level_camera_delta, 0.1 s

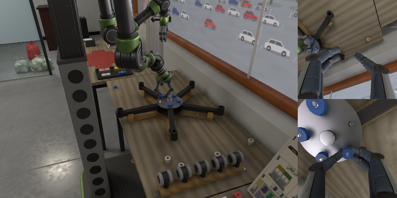R 67 646 1157, -1 100 0, -99 -1 10, 17, tips 0 -19 144, 12 16 146, -12 15 145. L 89 378 1427, 0 100 0, 30 0 96, 36, tips 0 27 146, 12 -26 146, -12 -26 147. Base. Camera 740, -2 50 86, 100 3 0

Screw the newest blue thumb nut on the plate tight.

R501498501499572499485t500525488i500481492m500485493 L500500500500500500501t500501500i500500500m500500500 B500500500
